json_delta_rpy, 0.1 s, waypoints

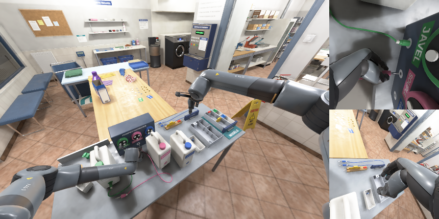R 656 -130 1268, 0 -1 -100, 97 -23 0, 34, tips 17 22 124, 26 72 124, 6 72 124, -13 40 67. L 574 205 933, 90 -12 -42, 41 -12 91, 2, tips 16 -33 124, 25 -59 125, 6 -45 63, -14 -43 57. Base. Camera 135 4 1687, 77 3 -63, 4 -100 0

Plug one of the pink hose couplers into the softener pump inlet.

{"right": {"position": {"x": 0.8, "y": 0.5, "z": -0.3}, "rotation": {"roll": 0.1, "pitch": -0.2, "yaw": 0.0}, "thumb": {"thumb_x": -0.1, "thumb_y": -0.8, "thumb_z": -0.7}, "index": {"index_x": 0.1, "index_y": 0.4, "index_z": -0.2}, "middle": {"middle_x": 0.0, "middle_y": -0.1, "middle_z": 0.0}, "ring": {"ring_x": -0.3, "ring_y": 0.6, "ring_z": -1.7}}, "left": {"position": {"x": 2.9, "y": 2.9, "z": -0.5}, "rotation": {"roll": -0.5, "pitch": 0.1, "yaw": 0.9}, "grip": 0.00, "thumb": {"thumb_x": 2.8, "thumb_y": -8.8, "thumb_z": -2.2}, "index": {"index_x": -1.0, "index_y": 9.1, "index_z": -3.1}, "middle": {"middle_x": 0.0, "middle_y": 0.6, "middle_z": 0.7}, "ring": {"ring_x": 0.1, "ring_y": 0.0, "ring_z": -0.1}}, "base": {"forward": 0.3, "left": 0.0, "turn_left": 0.0}}
